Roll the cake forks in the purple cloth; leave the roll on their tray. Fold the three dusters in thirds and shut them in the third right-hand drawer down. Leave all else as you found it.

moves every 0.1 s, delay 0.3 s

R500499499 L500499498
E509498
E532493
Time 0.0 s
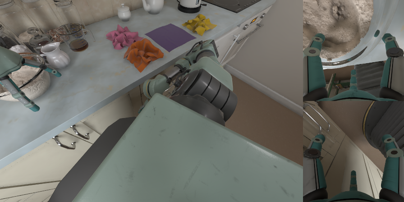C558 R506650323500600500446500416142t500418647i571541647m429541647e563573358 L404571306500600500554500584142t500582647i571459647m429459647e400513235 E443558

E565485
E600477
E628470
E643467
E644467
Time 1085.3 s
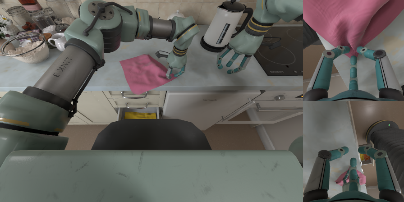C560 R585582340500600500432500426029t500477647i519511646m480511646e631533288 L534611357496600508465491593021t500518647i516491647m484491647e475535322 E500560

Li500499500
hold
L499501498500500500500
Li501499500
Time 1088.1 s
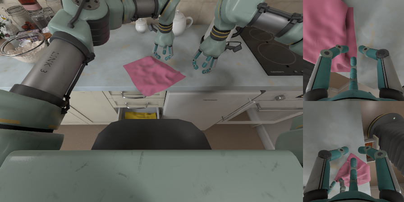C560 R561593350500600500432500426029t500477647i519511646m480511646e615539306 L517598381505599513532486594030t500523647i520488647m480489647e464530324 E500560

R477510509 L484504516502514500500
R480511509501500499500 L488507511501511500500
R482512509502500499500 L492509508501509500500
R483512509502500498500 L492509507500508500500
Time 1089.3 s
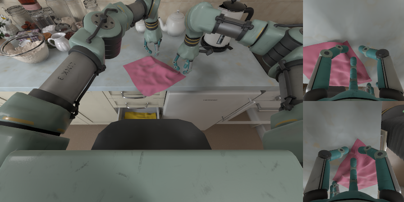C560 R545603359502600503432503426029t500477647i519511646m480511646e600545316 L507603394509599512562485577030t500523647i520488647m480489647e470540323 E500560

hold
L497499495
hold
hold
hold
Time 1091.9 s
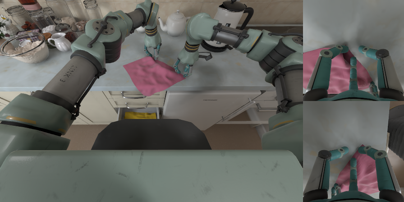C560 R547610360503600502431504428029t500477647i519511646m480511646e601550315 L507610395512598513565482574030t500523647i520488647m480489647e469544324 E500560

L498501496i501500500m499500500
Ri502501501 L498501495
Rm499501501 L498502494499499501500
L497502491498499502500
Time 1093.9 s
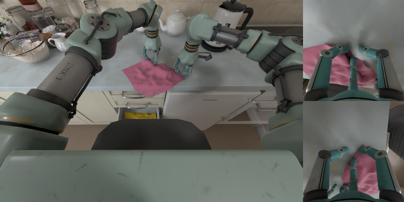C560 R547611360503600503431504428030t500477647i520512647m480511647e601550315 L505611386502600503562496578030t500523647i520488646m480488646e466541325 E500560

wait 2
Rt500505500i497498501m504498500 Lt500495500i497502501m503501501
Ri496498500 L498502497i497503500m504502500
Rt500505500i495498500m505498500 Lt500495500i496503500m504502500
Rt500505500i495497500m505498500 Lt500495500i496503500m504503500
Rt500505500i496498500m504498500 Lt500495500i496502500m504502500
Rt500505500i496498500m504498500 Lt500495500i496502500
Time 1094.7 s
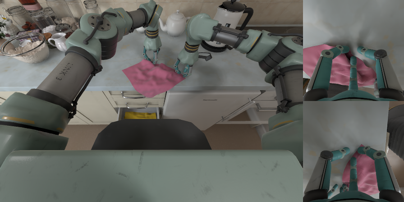C560 R547611360503600502431504428021t500482647i516509646m483509647e601550316 L505611386502600503562497578022t500518647i517490646m484491646e466541325 E500560

Rt500505500i496498500m504498500 Lt500495500i496502501m503502501
Rt500505500i496498500m504498500 Lt500495500i497502501m503502501
Rt500505500i496498500m504498500 Lt500495500i497502501m503502501
Rt500505500i497498500m504498500 Lt500495500i496502500m504502500
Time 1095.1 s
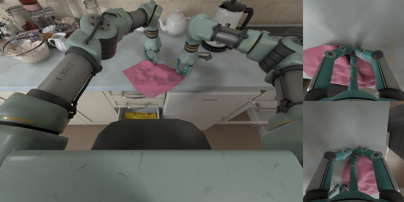C560 R547611360503600502431504428008t500489647i511506646m489506646e601550315 L505611386502600503562497578008t500511647i511494646m489494646e466541325 E500560

Rt500505500i497498500m504498500 Lt500495500i496502500m504502500
R500502499t500506500i496498500m504497500 Lt500495500i495502500m504502500
Rt500506499i496498500m500500499 Lt500494500i495502500m501500500
R500503499t500506499i495497500m500500499 Lt500494497i493503497m506503497
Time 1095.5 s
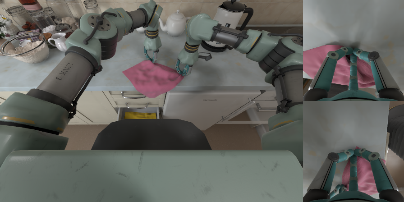C560 R547611360503600503431504428002t500493647i508505646m491505647e601550316 L505611386502600503562497578002t500507647i509496647m491495647e466541325 E500560

Rt500503498i494497499 Lt500480488i476513483m524513484
Rt500513493i486492491m515491492 Lt500470477i464520466m536520467
Rt500525483i472483476m530483477 L499503498t500466472i460522458m540523459
R499502500t500535472i462477458m540477460
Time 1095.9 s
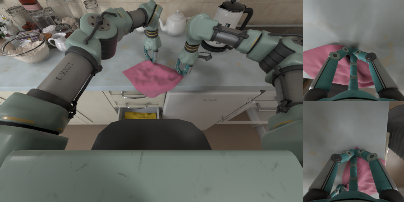C560 R547610360502600503431504428000t500495648i506504648m490506647e601550316 L504611386502600503562497578000t500504647i507496647m492496647e466541325 E500560

Rt500534472 Li461522459
R499501499m536480462
Ri465476460m537480462
hold
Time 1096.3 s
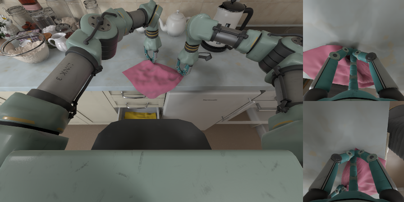C560 R547611360503600502431504428000t500497647i503506646m493503645e601550316 L505611386502600503562497578000t500503647i507496647m493496646e466541325 E500560

hold
hold
hold
hold
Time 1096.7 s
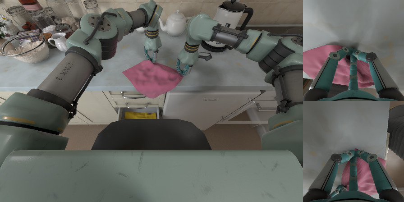C560 R547611360503600502431504428000t500497647i503506646m493503645e601550316 L505611386502600503562497578000t500503647i507497647m493496646e466541325 E500560

hold
hold
L498503497
hold
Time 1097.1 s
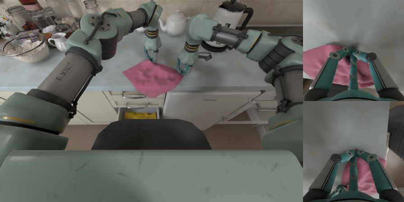C560 R547611360503600502431504428000t500497647i503506646m493503645e601550316 L505611386502600503562497578000t500503647i507497647m493496646e466541325 E500560

hold
hold
hold
R499497499 L498498497
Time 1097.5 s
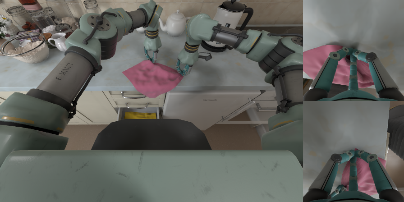C560 R547611360503600502431504428000t500497647i503506646m493503645e601550316 L505611386502600503562496578000t500503647i507497647m493496646e466541325 E500560

R499492499 L498494497
R499488499 L498490498
R499485498 L498486497500499500500
R498484498500497500500 L497484493500497500500
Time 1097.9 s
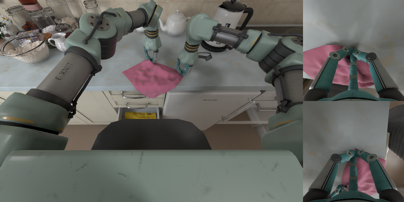C560 R547610360503600502431503428000t500497647i503506646m493503645e601550315 L504610386502600503562497578000t500503647i507497647m493496646e466541324 E500560

R497483498500493501500 L497483489499495500500
R496483499499490501500 L495483487499493501500
R496483499498489502500 L496483487498492501500
R497484500498489501500t500526479i471480470m531483472 L495483487498492501500
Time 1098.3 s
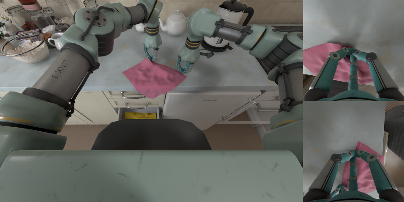C560 R547605360502600502435503424000t500497647i503506646m493503645e601547315 L504605384502600502559497580000t500503647i507497647m493496646e463537325 E500560

R497484499499490501500t500521484i476483478m526487479 L496484487498493501500m538523460
R497488499499493501500t500517487i480486482m522489483 L497489490499495501500
Rt500512491i486490488m515494489
R499497499500499500500t500505496i494495495m507499496 L498498497
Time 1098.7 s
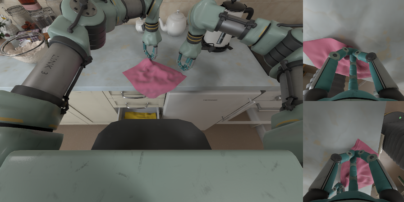C560 R546600360500600500444501417000t500496647i503506646m493502646e601544315 L503600381500600500553500585000t500503647i507497647m494495646e460532324 E500560

Rt500501498i499498498m502502499
Ri499498499
hold
Rm503501499
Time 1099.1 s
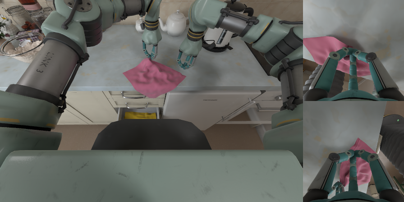C560 R546599360500600500446500416000t500494646i505506646m492504645e601544316 L503599380500600500550500586000t500503647i507497647m494495646e459531324 E500560

L499498499
Rt500499501i501500501m498503502
Ri499499501m499502502
Rm500501501
Rt500501500m502499500 L499499498
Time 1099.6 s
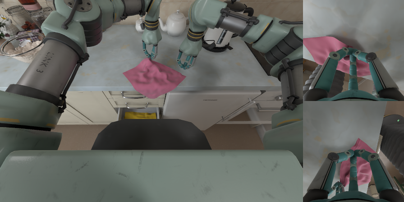C560 R546599360500600500446500416001t500493646i506506646m491505646e601544316 L503599380500600500551500586000t500503647i507497647m494495646e460531324 E500560

Rm503498499
Rm503498499
R499500499t500490499i509505499m494504500
R499503499500501500500t500481499i516509499m486508500
R499505499
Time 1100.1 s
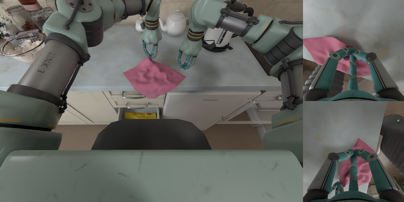C560 R546599360500600500446500416001t500492647i506505648m492505647e601544316 L503599380500600500551500586000t500503647i507497647m494495646e460531324 E500560

R499507499501502499500t500491500i510505500
R500507499i504501500
R500507499
R500506499501501499500
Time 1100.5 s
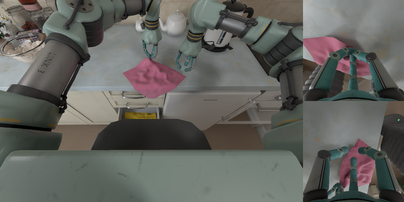C560 R546600360500600500445500416033t500475646i521513647m480513647e601545316 L503599380500600500551500586000t500503647i507497647m494495646e460531324 E500560

R500506499m500499500
R499507499501502499500t500501500
R499507498
R499507499501502500500i499499500
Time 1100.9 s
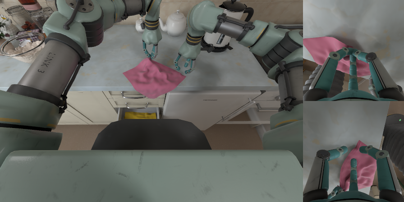C560 R546603360501600502444502417035t500474647i522513647m478513647e601546315 L503599380500600500551500586000t500503647i507497647m494495646e460531324 E500560

R500506499
R500505499501501499500
hold
hold
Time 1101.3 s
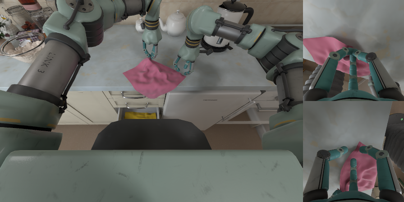C560 R546607360501600502442503418033t500475646i521512647m478512647e601548315 L503599380500600500551500586000t500503647i507497647m494495646e460531324 E500560

hold
R499500499
R499506499
R500513499500501501500
R500513499
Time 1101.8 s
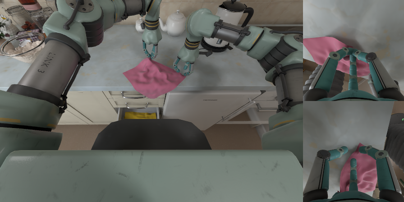C560 R546607360502600503442504419033t500475646i521512647m478512647e601549315 L503599380500600500551500586000t500503647i507497647m494495646e460531324 E500560

R500509499
R500506499
R500505499
R500503499500500499500i501501501
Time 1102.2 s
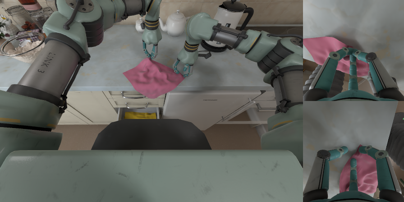C560 R546611361501600503441503419032t500475646i520512646m479512646e601551315 L503599380500600500551500586000t500503647i507497647m494495646e460531324 E500560

Ri502501501
hold
Ri502502502
hold
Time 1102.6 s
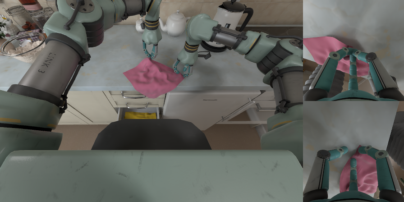C560 R547611361501600503441503419032t500475646i520511646m479512646e601552316 L503599381500600500551500586000t500503647i507497647m494495646e460531325 E500560

hold
Rt500505500i497498501m503498501
R500502498
Rt500505500i497498500m504498500
Rt500505500i496498500m504498500
R500502499t500505500m504498500
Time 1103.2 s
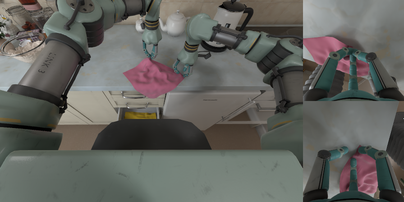C560 R547611361501600503441503419025t500480647i517510646m482510646e601551316 L503599380500600500551500586000t500503647i507497647m494495646e460531325 E500560

Rt500505500i497498501
Rt500505500i497498501m503499501
Rt500505500i497498501m503499501
Rt500505500i497498501m504498501
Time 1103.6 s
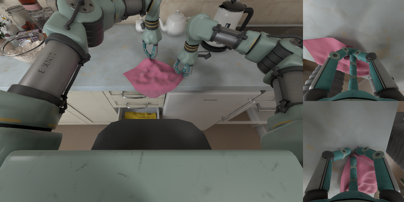C560 R547611361502600503441503419016t500485647i514508646m486508646e601551315 L503599380500600500551500586000t500503647i507497647m494495646e460531325 E500560

Rt500505500i496498500m504498500
Rt500505500i496498500m504498500
Rt500505500i496498500m504498500
Rt500506500i498499500m504498500
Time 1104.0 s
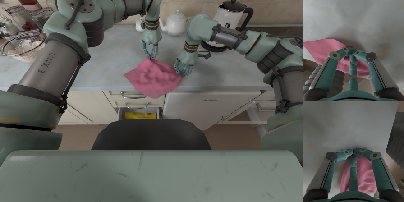C560 R547611361502600503441503419005t500491647i510505646m490506646e601551315 L503599380500600500551500586000t500503647i507497647m494495646e460531325 E500560

Rt500506500i501501500m501500500
Rt500507496i492496496m508496496
Rt500519487i476486483m524487483
Rt500529477i465479468m536480467
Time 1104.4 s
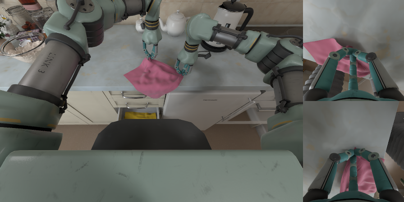C560 R546611361501600503441503419000t500495648i509505647m491505647e601551315 L503599380500600500551500586000t500503647i507497647m494495646e460531325 E500560

Rt500532474i462478461m538479461
hold
Ri465478463
R500502498
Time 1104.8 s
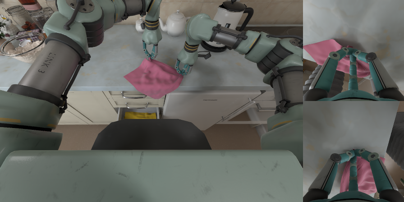C560 R546611361502600503441503419000t500497646i505505645m494504646e601551315 L503599380500600500551500586000t500503647i507497647m494495646e460531325 E500560

hold
hold
R500503498
hold
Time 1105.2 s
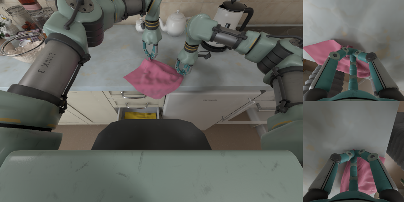C560 R547611361502600503441503419000t500497646i505505645m494504645e601552315 L503599380500600500550500586000t500503647i507497647m494495646e460531325 E500560

hold
R500502498
hold
hold
R499503498
hold
hold
R500502498
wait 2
R499495499
R499491498
R499486498500499500500
R499484497500498500500
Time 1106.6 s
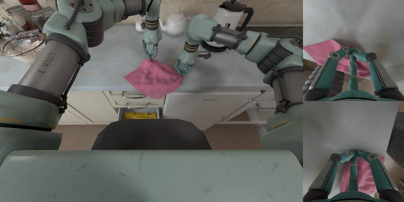C560 R547611361502600503441503419000t500497646i505505645m494504645e601551315 L503599380500600500550500586000t500503647i507497647m494495646e460531325 E500560

R499483497499497500500
R498482498498497501500
R497482498498497501500
R497483498498497501500
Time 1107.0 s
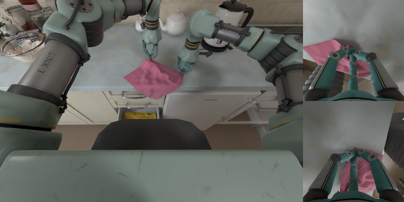C560 R546606360501600502443503418000t500497646i505505645m494504646e601548315 L503599380500600500551500586000t500503647i507497647m494495646e460531324 E500560

R498488498
R499494498499498500500t500528476i467479466m534480466
Rt500523482i473482475m529484475
R499498499t500517487i479486482m522488482
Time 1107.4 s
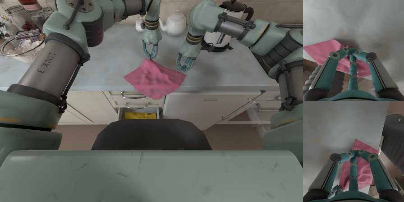C560 R546601360500600500446500416000t500497646i505505645m494504646e601545315 L503599380500600500551500586000t500503647i507497647m494495646e460531324 E500560

Rt500511492i486491490m515492489
Rt500507494i491494493m510496493
R499500499t500500497i497499496m504500496
R499502500501500500500t500486500i510506500m492507500
R499504500501499499500t500477501i518511502m483512502
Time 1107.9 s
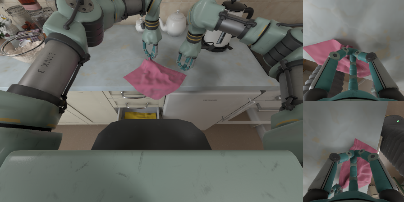C560 R546601360500600500447500415000t500495646i506505645m493504645e601545316 L503599380500600500551500586000t500503647i507497647m494495646e460531324 E500560

R499505500t500479502
R499505499501498499500t500489501i511506502m489506502
R499505500
R499504500i501500500m499500500
